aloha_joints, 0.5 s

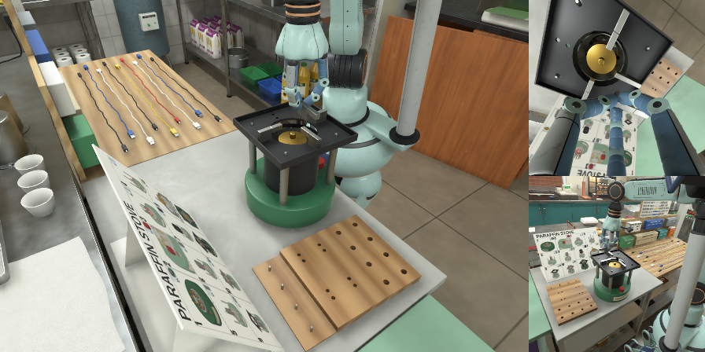R joints -35 -2 93 -2 78 -52, 335 234 306, 0 7 -100, 5 100 7, 4, tips 0 -8 144, 10 5 145, -10 4 146. Torso joints 216. Base. Camera 740 706 627, -43 -64 -64, -83 56 0
[-0.615, -0.027, 1.616, -0.040, 1.368, -0.904, 0.03, 0.000, -0.008, 0.144, 0.010, 0.005, 0.145, -0.010, 0.004, 0.146, 0.216, 0.000, 0.000, 0.000]

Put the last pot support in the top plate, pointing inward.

[-0.321, -0.212, 1.878, 0.021, 1.284, -1.207, 0.00, 0.000, -0.001, 0.141, -0.011, 0.000, 0.133, 0.011, -0.001, 0.134, 0.216, 0.000, 0.000, 0.000]
